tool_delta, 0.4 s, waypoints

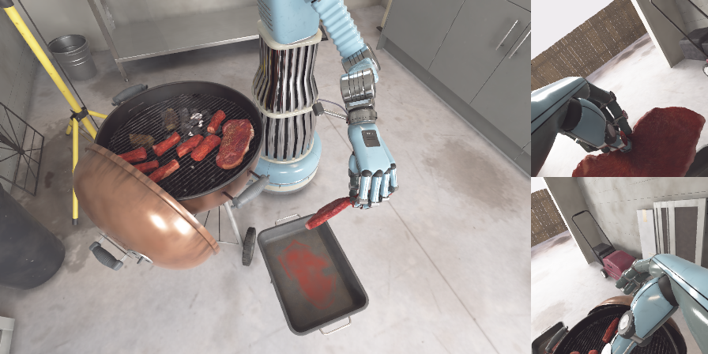R -438 248 882, 78 57 -26, -41 14 -90, 108, tips 16 23 126, 25 155 127, 7 155 127, -11 156 122, -28 156 103. L 211 536 343, -7 99 -15, -19 14 97, 1, tips 17 -78 126, 24 -96 126, 7 -95 128, -12 -90 122, -28 -93 106. Camera 1383, 1 80 59, 100 -1 0

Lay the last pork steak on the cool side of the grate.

R500500499i500500500m500500500r500500500 L561561498504496502499t502480490i498510497m499511496r500502499l500500500
